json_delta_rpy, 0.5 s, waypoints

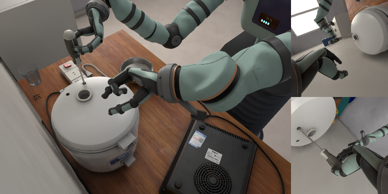R 682 -275 393, 100 4 -7, -4 100 -4, 23, tips 13 20 104, 19 57 105, 5 56 105. L 723 -46 427, 85 -25 -47, 28 96 0, 15, tips 13 -20 104, 13 -59 105, 5 -37 62. Camera 834 185 778, -39 -45 -80, -76 65 1

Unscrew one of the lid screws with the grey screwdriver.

{"right": {"position": {"x": 1.4, "y": 1.8, "z": 2.7}, "rotation": {"roll": -0.3, "pitch": 0.6, "yaw": -1.5}, "grip": 0.11, "thumb": {"thumb_x": 3.8, "thumb_y": 15.1, "thumb_z": -4.0}, "index": {"index_x": -0.7, "index_y": -7.8, "index_z": -2.1}, "middle": {"middle_x": -0.4, "middle_y": -7.8, "middle_z": -3.0}}, "left": {"position": {"x": 0.2, "y": 0.3, "z": -0.4}, "thumb": {"thumb_x": 0.1, "thumb_y": 0.0, "thumb_z": 0.0}, "index": {"index_x": -0.2, "index_y": -0.2, "index_z": 0.0}, "middle": {"middle_x": -0.1, "middle_y": 0.0, "middle_z": 0.3}}}
